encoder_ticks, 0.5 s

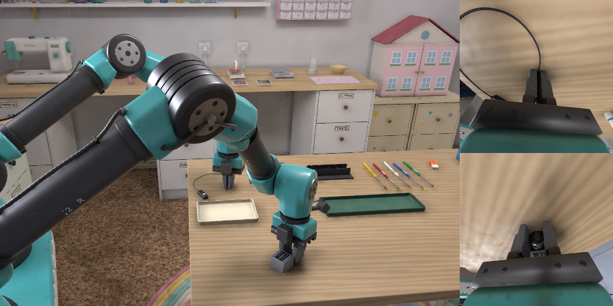R joints -12 55 93 -31 41 13, 689 -121 817, 0 0 -100, 40 -92 0, 24. L joints 11 52 81 153 -47 -120, 692 273 812, 0 0 -100, 79 -61 0, 4. Camera 232 -782 1433, 37 84 -41, 92 -40 0
1910,2672,3101,1697,2516,2201,24,2170,2637,2966,3785,1512,688,4

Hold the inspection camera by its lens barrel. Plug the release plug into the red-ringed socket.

1889,2678,3043,1786,2614,2170,0,2151,2572,3051,3762,1585,760,0
